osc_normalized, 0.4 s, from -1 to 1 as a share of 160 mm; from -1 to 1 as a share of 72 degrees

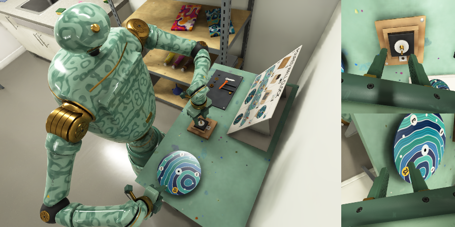R 328 -286 69, 8 57 -82, 14 81 57, 38. L 374 88 87, 1 -3 -100, 48 88 -2, 42. Base. Camera 571 -381 903, -35 46 -82, 91 38 -18

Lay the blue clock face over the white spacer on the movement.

[0.000, 0.000, 0.000, 0.000, 0.000, 0.000, 0.31, -0.003, -0.538, -0.010, -0.262, 0.085, 0.153, 0.30, 0.000, 0.000, 0.000]
